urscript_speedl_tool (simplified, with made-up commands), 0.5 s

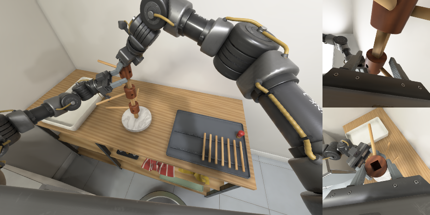R -163 308 497, -55 77 34, 52 0 85, 57. L -175 356 495, 93 -28 23, -24 0 97, 78. Base. Camera 727, 0 77 64, 100 0 0

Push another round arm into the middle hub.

right: speedl(in_tool([0.000, 0.000, 0.000, 0.00, 0.00, 0.00]), a=5)
right: rq_move(146)
left: speedl(in_tool([-0.001, 0.000, 0.013, 0.00, 0.00, 0.00]), a=5)
left: rq_move(166)
set_base([0.000, 0.000, 0.000])
